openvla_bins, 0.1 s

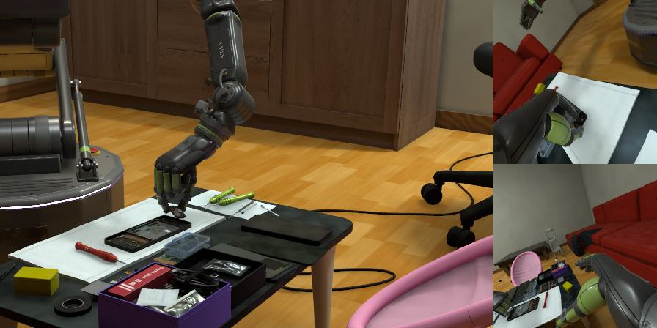R -567 -84 1221, 84 45 30, 31 6 -95, 96, tips 15 -12 123, 21 106 124, 4 106 125, -13 107 122, -28 104 102. L -136 77 1457, -6 97 22, 88 -5 46, 6, tips 15 -31 125, 15 -60 126, 7 -44 69, -10 -41 61, -22 -40 55. Camera 796, 2 -96 -28

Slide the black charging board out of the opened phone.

128 128 128 128 128 128 255 128 128 128 128 128 128 128 128 128 128 128 128 128 128 128 129 127 131 129 128 128 0 128 128 128 128 128 128 128 128 128 128 128 128 128 128 128
